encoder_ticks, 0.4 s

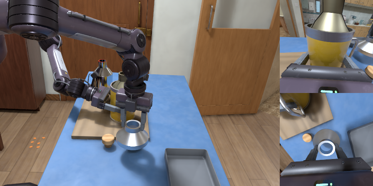R joints 105 29 -126 75 -66 20 -108, 581 -229 128, 0 0 -100, 90 -44 0, 55. L joints 42 29 -97 92 46 -32 -132, 574 -8 84, 92 -34 -21, -34 -94 0, 102. Torso joints 780. Base. Camera 450 -925 613, 18 87 -46, 98 -18 5
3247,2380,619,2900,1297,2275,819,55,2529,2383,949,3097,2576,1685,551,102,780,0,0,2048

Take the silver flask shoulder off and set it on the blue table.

3160,2380,632,2862,1344,2228,860,45,2529,2384,949,3098,2577,1686,550,92,780,0,0,2048
